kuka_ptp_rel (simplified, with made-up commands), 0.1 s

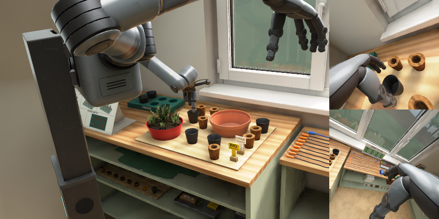R joints 87 146 -72 136 113 -60 12, 382 -449 1324, 0 0 -100, 100 0 0, 96, tips 17 -13 122, 29 106 123, 6 107 125, -18 107 121. L joints 48 61 -87 102 33 -80 135, 536 311 894, -1 0 -100, -44 -90 1, 78, tips 17 1 124, 28 -93 125, 6 -94 125, -13 -40 66. Torso joints 806. Base. Camera -189 -998 1520, 37 84 -39, 89 -44 -10

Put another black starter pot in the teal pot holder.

R: PTP_REL {A1 0.02, A2 0.06, A3 0.03, A4 0.06, A5 0.02, A6 -0.02, A7 0.01}
L: PTP_REL {A1 -0.58, A2 -0.93, A3 -0.25, A4 -1.42, A5 -0.61, A6 0.74, A7 0.21}
L: GRIP(71.7)
L: SET_middle({middle_x 0.0, middle_y 1.4, middle_z 0.0})
